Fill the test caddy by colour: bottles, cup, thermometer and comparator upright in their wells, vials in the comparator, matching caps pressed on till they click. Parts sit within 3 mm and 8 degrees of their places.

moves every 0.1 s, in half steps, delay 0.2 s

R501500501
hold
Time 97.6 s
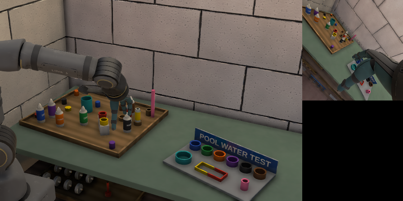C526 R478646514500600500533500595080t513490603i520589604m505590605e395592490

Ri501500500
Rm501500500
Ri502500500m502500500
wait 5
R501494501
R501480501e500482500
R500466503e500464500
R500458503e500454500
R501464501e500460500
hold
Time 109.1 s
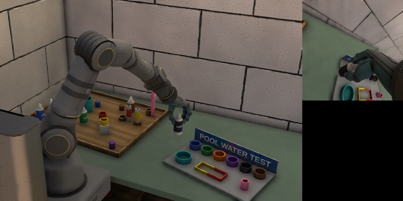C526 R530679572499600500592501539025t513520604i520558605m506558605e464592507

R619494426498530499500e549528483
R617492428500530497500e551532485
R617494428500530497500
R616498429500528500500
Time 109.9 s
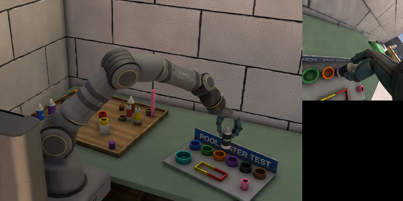C526 R572680547499600500600501504025t513521604i520558605m506558605e482605504

R556538466500516497500t499510498i500496500m499496499
R532524482
R515512491500504500500
hold
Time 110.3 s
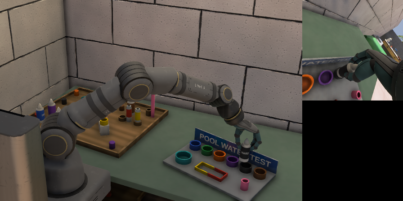C526 R581686541500600500600500495024t513521604i520558606m505558605e489613505

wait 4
R499498502
R497498503t501509498i499495498m500495498
hold
hold
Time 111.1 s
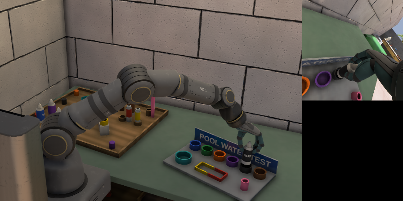C526 R581686541500600500600500495024t512521604i521558606m505558605e489614505

hold
R501504498501500498500
R501510498503500497500
R501514498
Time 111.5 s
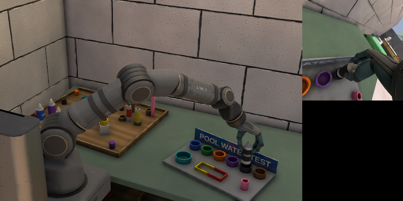C526 R581686541500600500600500495024t512521604i520558605m505558605e489614505

R503514500
R502512501
R502514501
R499516502
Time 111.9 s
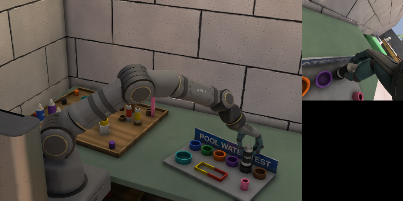C526 R581688541501600501600499495024t512521604i520558605m505558605e490614505

R499522502
R499524502
R500524500e506510499
R500516500e505506497
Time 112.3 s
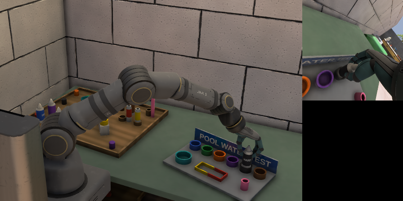C526 R581692541501600501600499495024t512521604i520558605m505558605e490615506

Re503504497
hold
hold
R499502502498498499500t501505499i500498500m500498499
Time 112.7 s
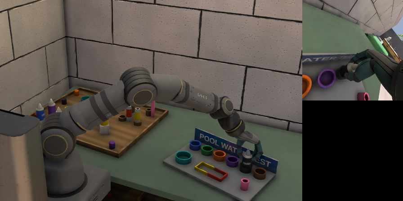C526 R581694541501600502600499495024t512521604i520557605m505558605e491616505

R500502500498496499500t500499500i500499500m500499500
R500502500500494500500i500501500m500501500
R500498500t500498500i500502500m500502500
R499478502t500498500i500503500m500503500
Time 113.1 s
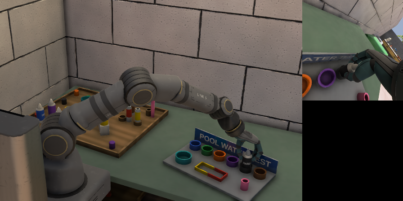C526 R581694541501600501600499497027t512519604i521559605m505559605e491616505

R497454503t500501500i499500500m499500500
R490434510t500495500i500505500m500505500
R478426521500498500500t500493500i500507500m500507500
R454438545500496500500m501507500
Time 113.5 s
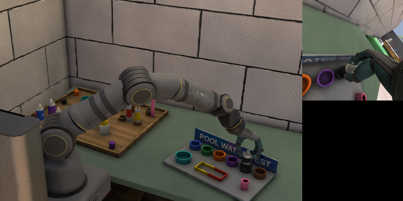C526 R581688541501600502600499498030t512518604i520560605m504561605e489614504

R431454570500492500500e460454514
R411472588499490502500e457456522
R404480597499488502500e457460527
R398484600499488502500e458464530
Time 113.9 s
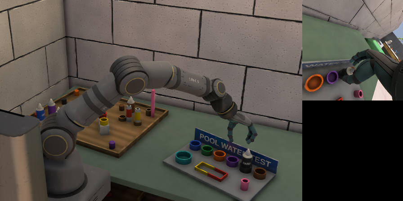C526 R571680551501600501600499502043t512512604i520567605m505568605e483606506

R397486602500488500500e459470531
R397488602500488500500
R398488600500488500500
R398488600500486500500
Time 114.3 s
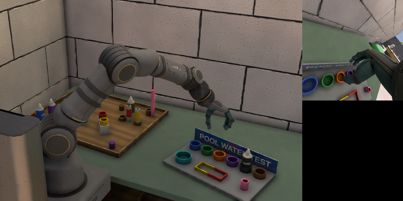C526 R554677568501600501600499509043t512512604i520567605m505568605e476601511

R398488600499486502500
R398488600499488502500
R398488600499488502500e480500535
R397488602500488500500e484504536
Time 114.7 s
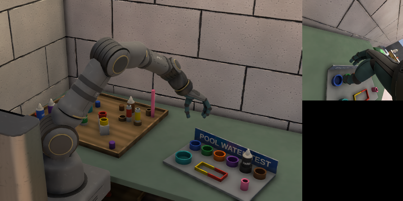C526 R537675585501600501599499516043t512512604i520567605m505568605e470599517

R398488600500488500500
R398488600500488500500
R398488600500488500500
R398486600500488500500
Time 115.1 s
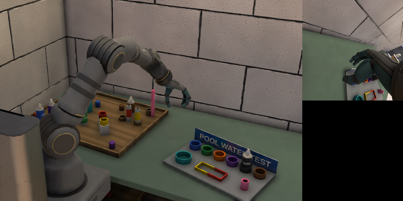C526 R520674602501600500597499523043t512512604i520567605m505568605e468600524

R398488600500488500500
R400488599502488501500
R403492594502488501500
R414498585500488500500e483540556
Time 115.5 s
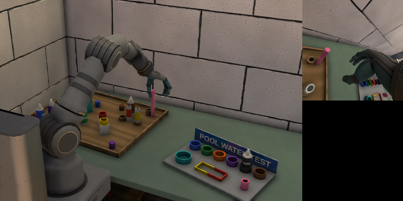C526 R502671619501600500596499530043t512512604i520567605m505568605e464604534

R424510575500490500500
R431534570500492500500
R432554568500492500500
R441562558500492500500
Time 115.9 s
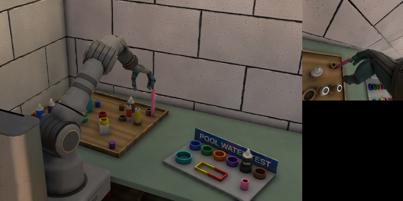C526 R487674634501600500593499536043t512511604i520567605m505568605e461611543

R455552543
R474532523
R490516510
hold
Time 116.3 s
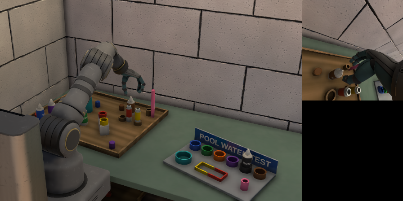C526 R480682641501600500592499538043t512511604i520567605m505568605e457619551

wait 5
R501498498
hold
hold
R501514498
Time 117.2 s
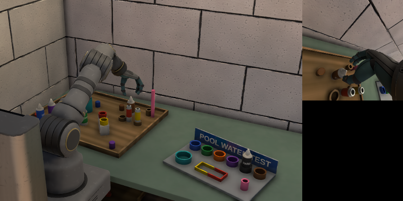C526 R480682641501600500592499538043t512511604i520567605m505568605e457619551

R501530498
R501548498
R501558498t500503500i500497500m500498500
R501554498t501504500i499499500m500499500
R501544498t501508500i499497500m500497500
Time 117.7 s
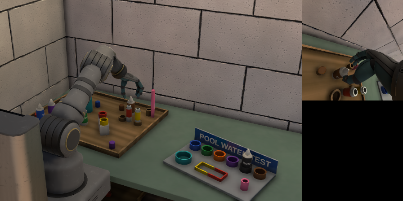C526 R480688641501600500592499538043t512512604i520567605m505568605e457621552

R501526498t500501500i499500500m501500500
Rt500504500i500497500m500498500
Rt500497500i500499500
Rt500501500i500498500m500498500
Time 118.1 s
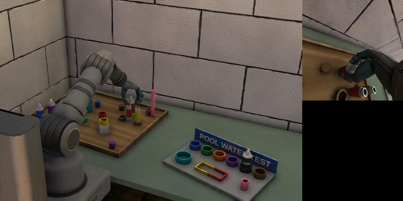C526 R480695641501600500592499538036t513516604i519565605m505566605e457623553

Rt500504500i500496500m500496500
Rt500504500m500496500
Rt500504500i500496500m500496500
Rt500504500i500496500m500496500
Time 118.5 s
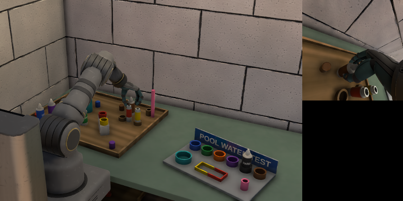C526 R480695641501600500592499538030t513519604i520561605m505562605e457623553

Rt500499500i500498500m500496500
Ri500501500m500496500
Rt500502500i500499500m500501500
Rt500508499i500497500m500500499
Rt500511498i500496499m500499499
R500496500t500507498
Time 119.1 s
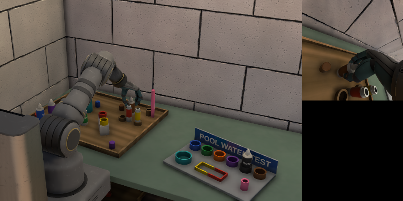C526 R480695641501600500592499538028t513519605i520559605m505559605e457623553

R500484500t501507498m500497499
R500470500i499496499
R501460498i499495499m500496499
R503458500t501507499
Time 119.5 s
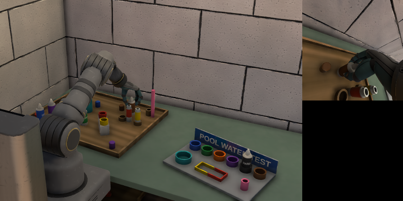C526 R480694641501600500592499538025t513521604i520559605m505559605e457622553

R503470500
R501484498t501509498
Rt501510498i500495499m500496499
hold
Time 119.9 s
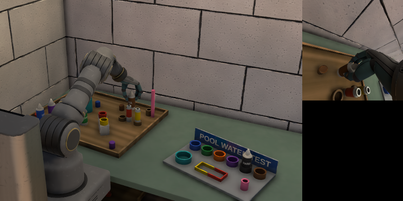C526 R480688641501600500592499538025t513521604i520559605m505558605e457620552

R500498500t501510498i499494499
hold
R507490495e511496493
R515474484
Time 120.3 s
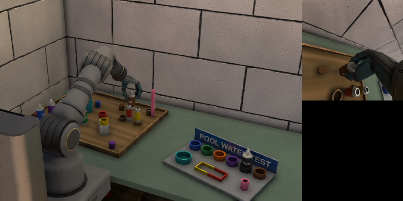C526 R480688641501600500592499538024t513522604i520559605m505559605e457620552

R530452473500502500500
R543428460500504500500
R550424451
R554432446499506502500
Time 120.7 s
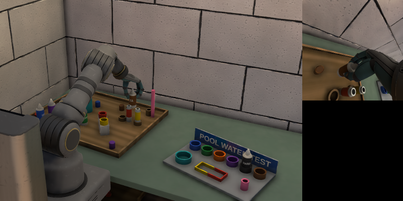C526 R484681637501600500593499538024t513521604i520559605m505558605e459616548

R562452439499506502500
R575470427499508502500
R586484415500508500500
R597492406500510500500e526462433
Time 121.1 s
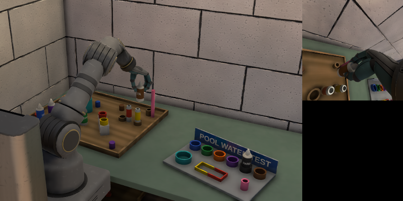C526 R492673629500600500594500535024t513521604i520559605m505558605e462607539

R598496404500510500500
R600496401500510500500
R599496403500510500500
R600496401498510499500
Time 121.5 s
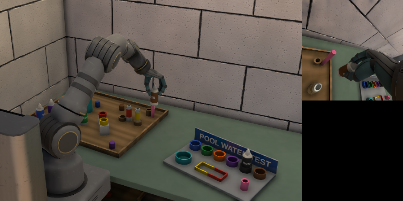C526 R508671614500600501595500530024t513521604i520559605m505558605e466601528

R599498403498510499500
R599496403498510499500
R599498403500510500500e519494454
R599496403500510500500
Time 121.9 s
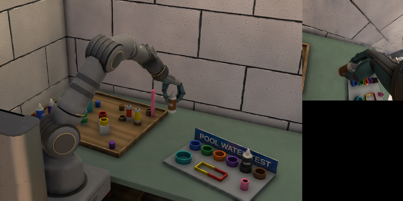C526 R526671595501600500597499524024t513521604i520559605m505558605e468598520

R602498402500510500500
R601496404500510500500
R601496404498510499500
R599498403498510499500
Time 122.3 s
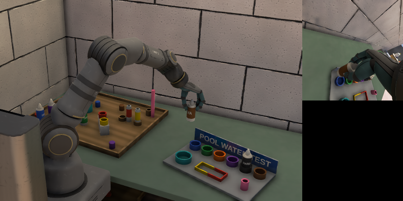C526 R541670581501600500598499519024t513521604i520559605m505558605e471598513

R599498403500510500500
R599498403500508500500e540524463
R599496403500508500500
R599496403498510499500
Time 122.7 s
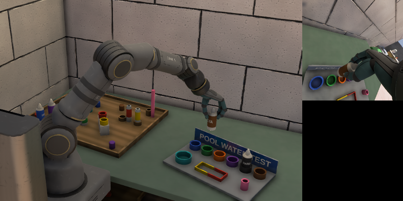C526 R558670564500600500599500513024t513521604i520559605m505558605e477600508

R598498404500510497500
R595498407501510498500
R586504415500508500500
R572514430500506500500
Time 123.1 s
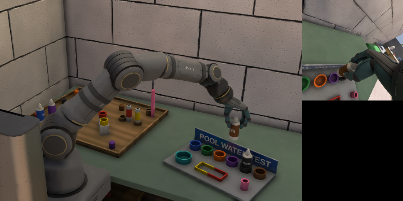C526 R575670548501600500600499508024t513521604i520559605m505558605e484607503

R555538447498506499500
R544568458
R534582468498504499500
R524578476e525542492
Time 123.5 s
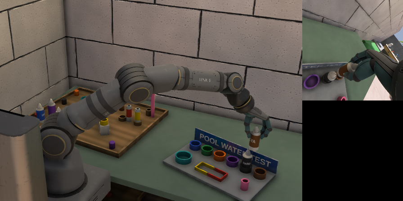C526 R587673536501600500600499504024t513521604i520559605m505558605e490615501

R517554485501502498500
R508530491
hold
R500502500
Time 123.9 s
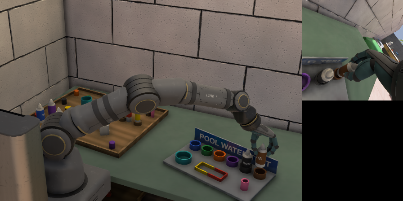C526 R591685532501600500600499503024t513521604i520559605m505558605e494620500

hold
hold
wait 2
R499498502
R497498503
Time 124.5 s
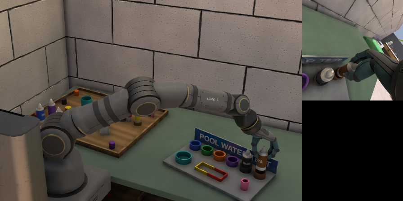C526 R591686532501600500600499503024t513521604i520559605m505558605e494621500

hold
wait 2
R500506500
R501510498
R500514500
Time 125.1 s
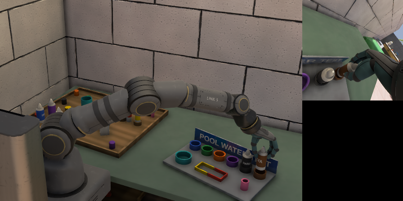C526 R591686532501600500600499503024t513521604i520559605m505558605e494620500

R500514500502500501500
R499514502
R500514500
R500516500
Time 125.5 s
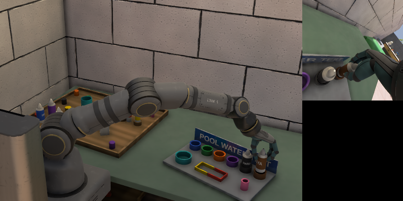C526 R591689532501600500600499503024t513521604i520559605m505558605e494621500

R499520502
R499524502
R499524502
R500516500
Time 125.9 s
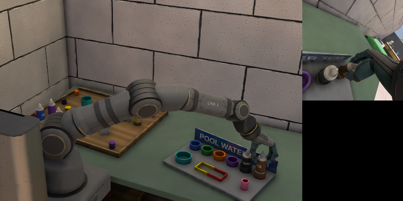C526 R591692532501600501600499503024t513521604i520559605m505558605e495623500

R500508500
hold
hold
R499500502500502500500t501505499i500497500m500498500
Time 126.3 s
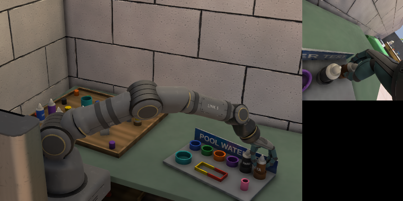C526 R591694532501600501600499503024t513521604i520559605m505558605e495623500

R499500502500504500500t499500500i500499500m500499500
Rt500499500i500501500m500501500
R502498501500504500500t500498500i500502500m500502500
R500480500t500498500i500503500m500503500
R499458502t500501500i500499500m500499500
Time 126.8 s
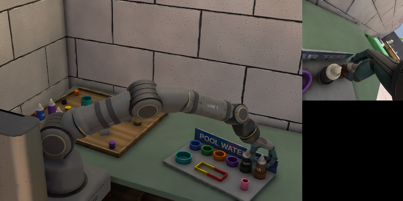C526 R591694532501600501600499501028t513520605i520560606m505560605e495623501

R489436507t500495500i500504500m500505500
R476428514t500492500i500506500m500506500
R448438530
R419454543m500504500
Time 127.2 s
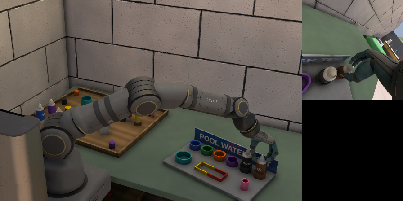C526 R590686533501600501600499500035t513516605i520564606m505564605e493619501

R395472557e439420512
R383484562499498502500
R379492564
R378494566
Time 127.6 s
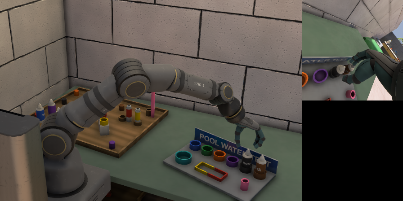C526 R574680541501600501600499500043t512511605i520567606m505568605e483606502

R378494566
R376494567
R378494566
R378494566
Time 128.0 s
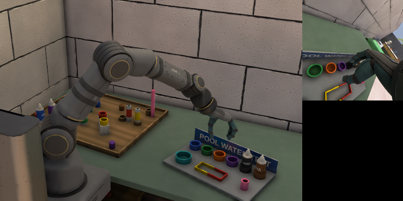C526 R554679552501600500600499501044t512511605i520567606m505568605e471596507

R378494566e444474512
R378494566e451480509
R378494566
R379494567
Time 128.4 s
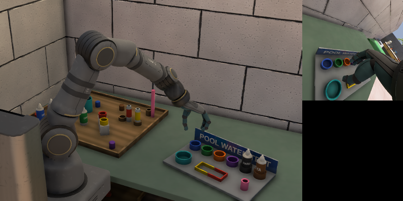C526 R533678563501600500600499501044t512511605i520567606m505568605e461591510

R379494567
R379494567
R378494566
R378494566
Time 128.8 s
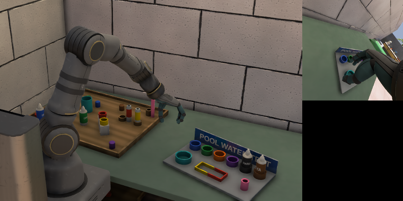C526 R512677574501600500600499501044t512511605i520567606m505568605e454589512

R378494566
R378494566
R378494566499498502500e501510534
R379494567
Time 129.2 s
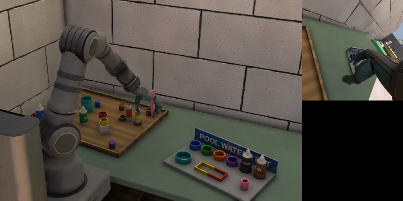C526 R492676586501600500600499501044t512511605i520567606m505568605e451589516

R379494567
R380496565
R378494566
R379496564
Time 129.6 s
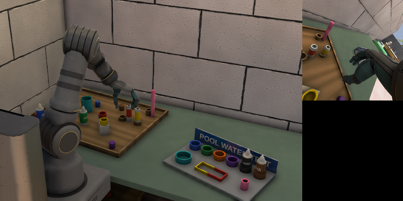C526 R471675597501600500600499502044t512511605i520567606m505568605e451592524

R378498566
R380504565e478548575
R387522560e474556577
R398540556e470562576
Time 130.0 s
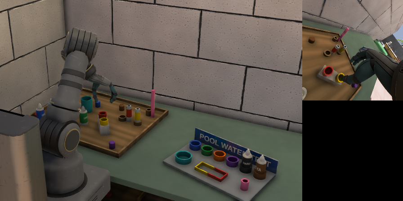C526 R450674608500600500600500502044t512511605i520567606m505568605e448599536

R418546544
R441542532
R466526516
hold
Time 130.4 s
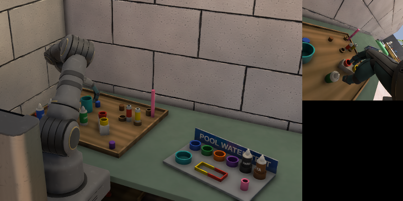C526 R435681616500600499600500501044t512511605i520567606m505568605e443608547

hold
hold
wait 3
R503498500
hold
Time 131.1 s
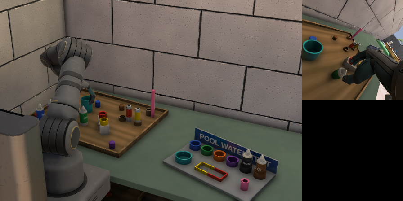C526 R433683617500600500600500502044t512511605i520567606m505568605e442610549

hold
R503514500
R503530500
R501550498
R501558498t500503500i500497500m500497500
R501554498502498501500t500504500i500498500m500499500
